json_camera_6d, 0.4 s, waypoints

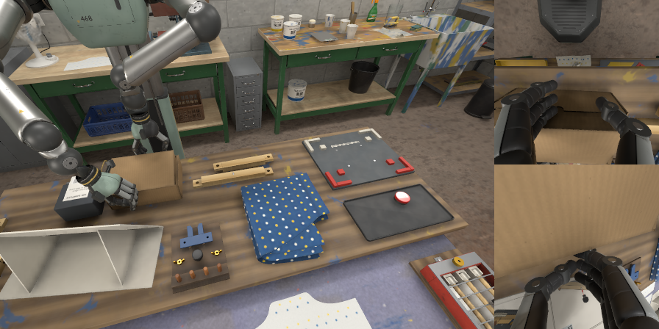R -389 127 804, 42 58 70, 89 -40 -20, 0, tips 0 -8 144, 23 3 146, 0 6 147, -23 2 146. L -367 -52 941, 1 71 70, 99 -12 11, 59, tips 0 39 145, 23 -38 147, 0 -37 147, -23 -38 147. Base. Camera 717, -1 -71 -71
{"right": {"position": [-0.389, 0.127, 0.804], "rotation": [-0.162, -0.712, 0.683, 0.895, -0.398, -0.202], "gripper": 0.000, "thumb": [0.000, -0.008, 0.144], "index": [0.023, 0.003, 0.146], "middle": [0.000, 0.006, 0.147], "ring": [-0.023, 0.002, 0.146]}, "left": {"position": [-0.367, -0.052, 0.941], "rotation": [-0.168, -0.691, 0.703, 0.986, -0.124, 0.114], "gripper": 0.059, "thumb": [0.000, 0.039, 0.145], "index": [0.023, -0.038, 0.147], "middle": [0.000, -0.037, 0.147], "ring": [-0.023, -0.038, 0.147]}, "base": [0.000, 0.000, 0.000]}

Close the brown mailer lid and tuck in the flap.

{"right": {"position": [-0.393, 0.128, 0.801], "rotation": [-0.180, -0.695, 0.697, 0.888, -0.419, -0.189], "gripper": 0.000, "thumb": [0.000, -0.006, 0.143], "index": [0.023, 0.003, 0.146], "middle": [0.000, 0.002, 0.146], "ring": [-0.023, 0.002, 0.146]}, "left": {"position": [-0.385, -0.049, 0.953], "rotation": [-0.186, -0.688, 0.702, 0.983, -0.136, 0.127], "gripper": 0.059, "thumb": [0.000, 0.039, 0.145], "index": [0.023, -0.038, 0.147], "middle": [0.000, -0.038, 0.147], "ring": [-0.023, -0.039, 0.147]}, "base": [0.000, 0.000, 0.000]}
